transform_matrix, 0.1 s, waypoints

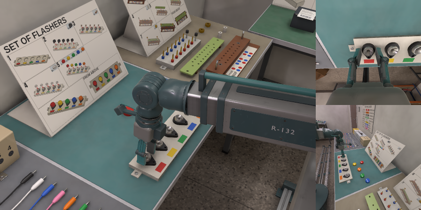R 538 60 38, 0 0 -100, 0 -100 0, 39. Camera 213 649 771, 35 -69 -63, -86 -50 6
matrix: 1.000 -0.003 -0.001 0.538 -0.003 -1.000 0.001 0.060 -0.001 -0.001 -1.000 0.038; gripper: 0.039

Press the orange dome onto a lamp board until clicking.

matrix: 1.000 -0.003 -0.001 0.541 -0.003 -1.000 0.001 0.056 -0.001 -0.001 -1.000 0.053; gripper: 0.050
